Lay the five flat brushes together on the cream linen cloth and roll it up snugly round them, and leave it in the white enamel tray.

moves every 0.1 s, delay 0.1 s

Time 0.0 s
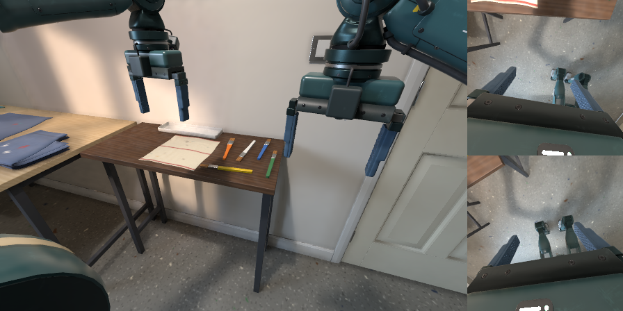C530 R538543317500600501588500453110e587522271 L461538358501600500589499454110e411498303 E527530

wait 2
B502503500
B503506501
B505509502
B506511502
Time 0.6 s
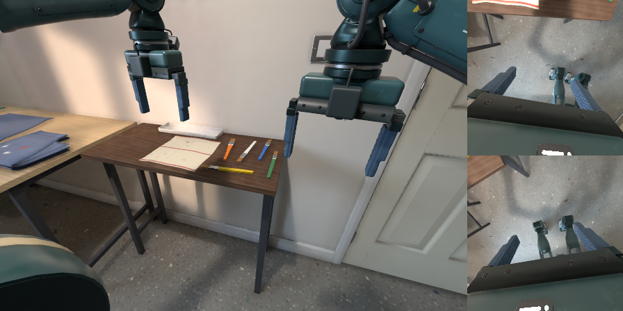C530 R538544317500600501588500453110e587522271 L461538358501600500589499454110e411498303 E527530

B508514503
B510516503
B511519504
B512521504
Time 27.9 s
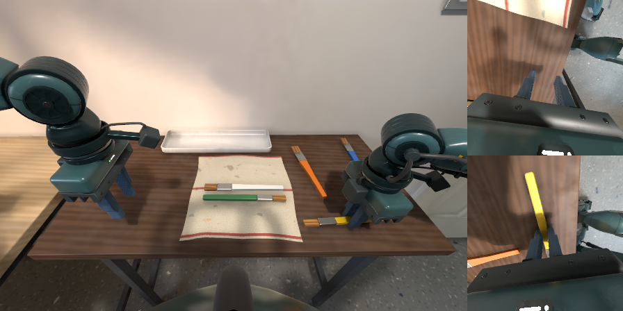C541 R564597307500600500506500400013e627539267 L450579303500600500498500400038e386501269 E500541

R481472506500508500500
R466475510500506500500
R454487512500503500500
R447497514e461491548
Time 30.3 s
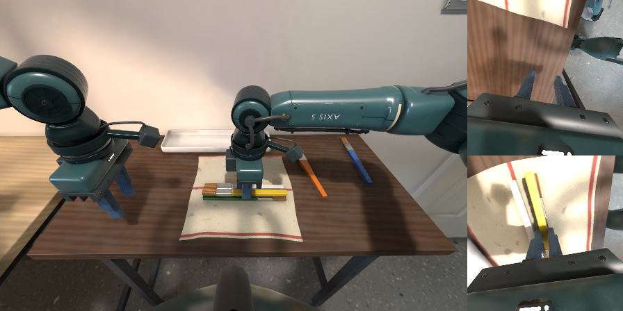C541 R508595322500600500498500400013e581536307 L450579303500600500498500400038e386501269 E500541

R500502500500500500510
R500501500
hold
R500499500
R500495500
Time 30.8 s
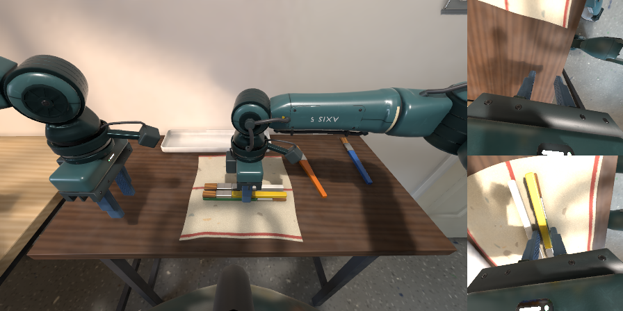C541 R508596322500600500498500400023e581536307 L450579303500600500498500400038e386501269 E500541

R500489500
R501478501
R504470502500498500515
R516475506500491500500
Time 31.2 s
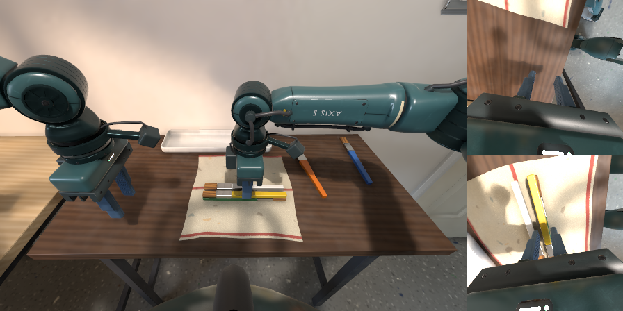C541 R508589323500600500498500400023e582532306 L450579303500600500498500400038e386501269 E500541

R529485510500484500500
R537493513500481500500
R537497513500481500500e528500487
R536499512500480500500e527500486
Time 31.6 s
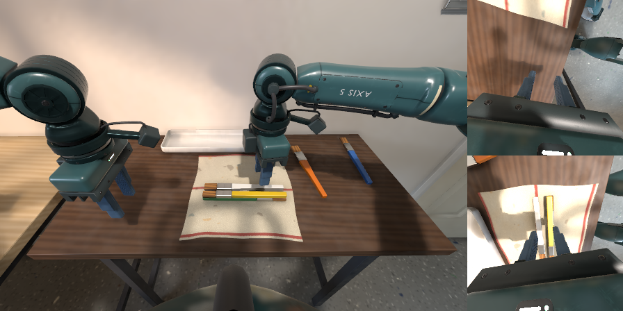C541 R520583327500600500520500402038e593531302 L449579303500600500498500400038e386501269 E500541

R537499513500480500500
R537499513500480500500
R537499513500480500500
R536498513500480500500
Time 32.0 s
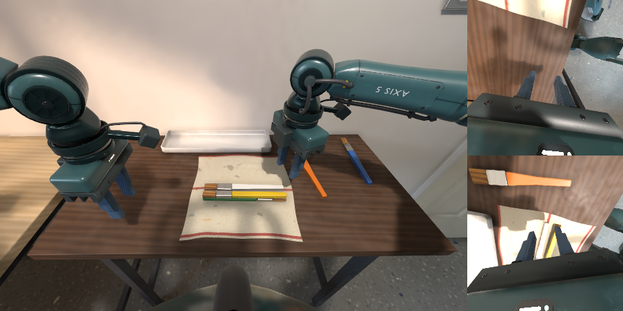C541 R536583332499600500548500412038e603533295 L450579303500600500498500400038e386501269 E500541

R536498513500481499500
R537498513500481499500
R537499513500480500500
R536499513500480500500
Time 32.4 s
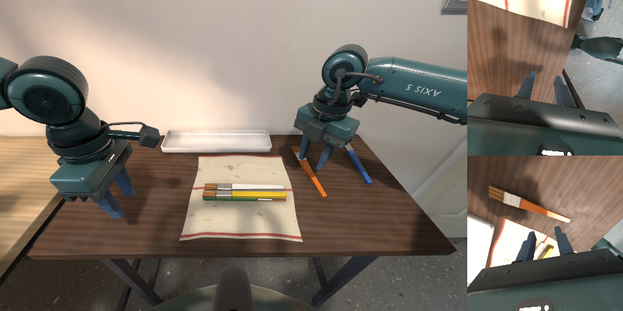C541 R551582337500600500570500429038e610534290 L450579303500600500498500400038e386501269 E500541

R537499513500480500500
R537498513500480500500
R536498513500480500500
R536499513500480500500
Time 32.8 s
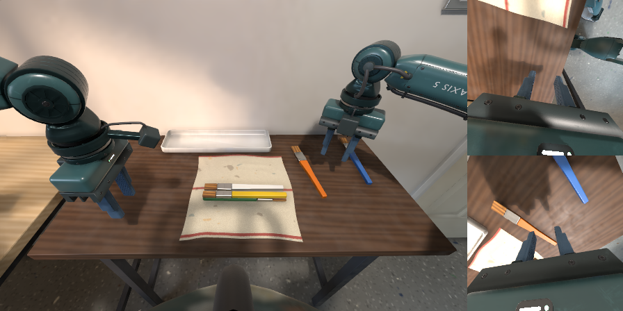C541 R567581343499600500588500452038e615536285 L450579303500600500498500400038e386501269 E500541

R537499513500480500500
R537498513500480499500e505496493
R535498512501481499500
R527498510501485500500
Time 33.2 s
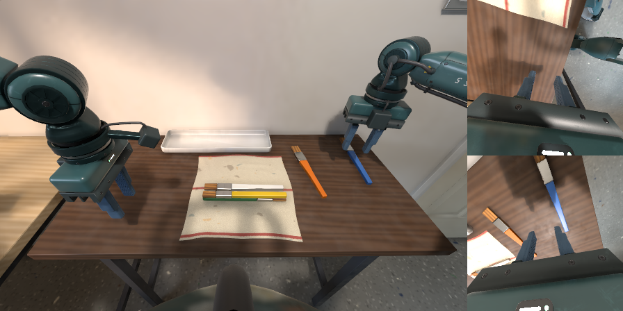C541 R583581348500600500598500479038e617535282 L450579303500600500498500400038e386501268 E500541

R518499507500490500500
R510500504500495500500
hold
hold
